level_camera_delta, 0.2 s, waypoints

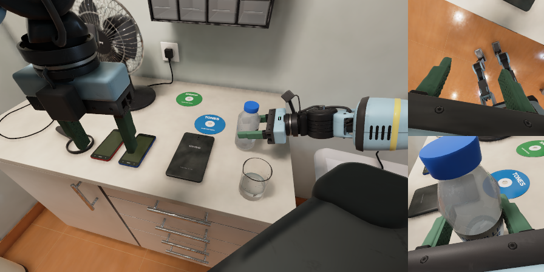R 126 392 456, -89 34 31, 33 0 94, 62. L -154 214 213, -1 100 0, 100 1 -9, 70. Camera 471, 0 69 73, 100 0 0

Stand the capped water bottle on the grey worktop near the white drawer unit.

R504508503500502500493 L500500500500500500500
